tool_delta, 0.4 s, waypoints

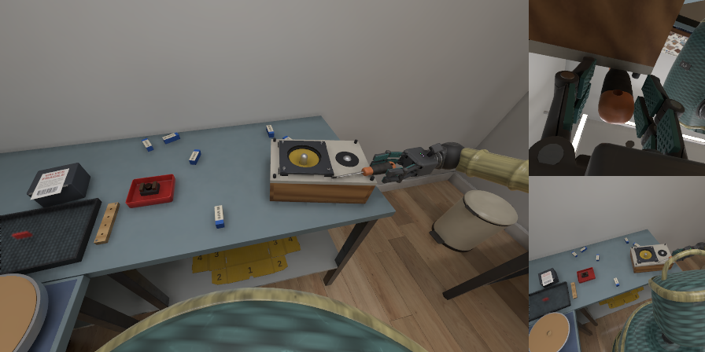R 369 448 467, -98 4 -20, 20 0 -98, 56. Base. Head 3 46. Camera 568, 0 72 70, 100 0 0

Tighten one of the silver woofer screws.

R500500500500500500454 B500500500
